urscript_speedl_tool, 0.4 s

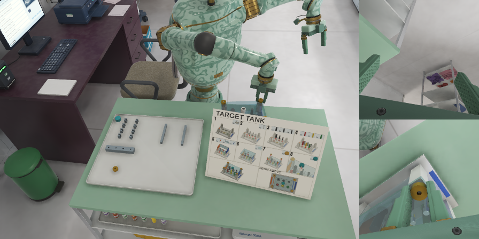R 312 942 984, -2 100 -2, 91 1 -41, 22. L 602 825 1209, 19 92 -34, 87 0 49, 110. Base. Camera 1056, -6 73 68, 100 8 0

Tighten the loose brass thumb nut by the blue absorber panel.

speedl(in_tool([0.001, 0.001, 0.000, 0.01, 0.00, 0.41]), a=5) # right
rq_move(254) # right
speedl(in_tool([0.000, 0.000, 0.000, 0.00, 0.00, 0.00]), a=5) # left
rq_move(0) # left
set_base([0.000, 0.000, 0.000])
